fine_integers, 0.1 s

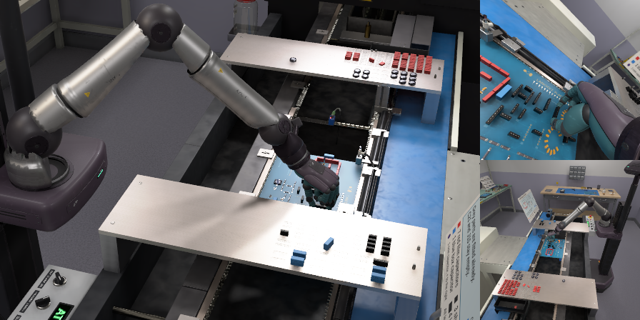R 658 248 162, 3 0 -100, 100 0 3, 14, tips 16 26 124, 15 66 126, 7 44 66, -10 42 59, -22 41 53. Base. Camera 826 -1076 1196, -22 79 -57, 96 28 1
65764,24779,16186,22069,22010,368,1400,1563,2587,12447,1533,6571,12627,677,4402,6585,-1034,4157,5906,-2167,4076,5319,0,0,0

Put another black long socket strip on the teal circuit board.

65779,24764,16431,22073,22012,352,16,1661,3355,12259,1621,5864,12482,664,4409,6674,-1048,4171,5897,-2117,3995,5363,4,-2,0
